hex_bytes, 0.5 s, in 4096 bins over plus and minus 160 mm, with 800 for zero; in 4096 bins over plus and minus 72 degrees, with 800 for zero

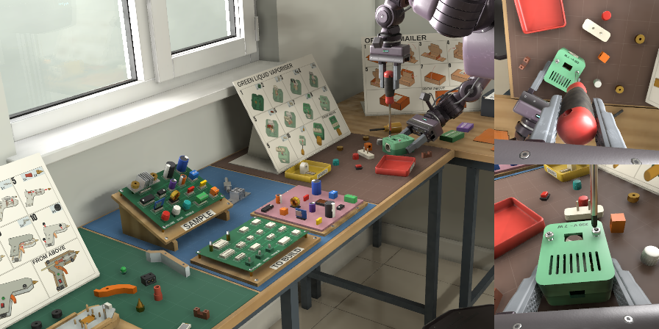R 441 721 1983, -81 45 -38, -42 1 91, 66. L 399 522 1986, 1 100 0, -77 1 63, 33. Base. Camera 1478, -2 36 93, 100 6 0

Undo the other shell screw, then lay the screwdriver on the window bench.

8008008008008008007E47F183D7F77FA804EA7CA6800800800
